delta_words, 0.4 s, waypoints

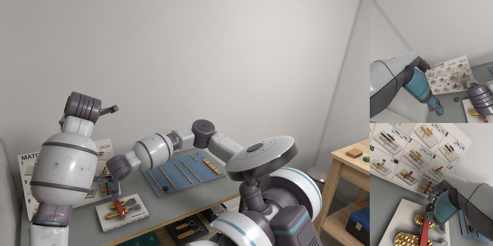R -312 808 968, 0 100 1, -33 -1 94, 36, tips 21 28 153, 33 85 155, 9 85 155. L -367 435 792, -11 97 23, 71 24 -67, 119, tips 22 14 152, 30 -130 154, 6 -130 154. Base. Camera 884, 1 40 92, 100 -3 0

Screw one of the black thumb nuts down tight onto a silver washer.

R right 0 ccw 49 close 1t500501500i500500500m500500500 L away 1 tipaway 0 B500500500
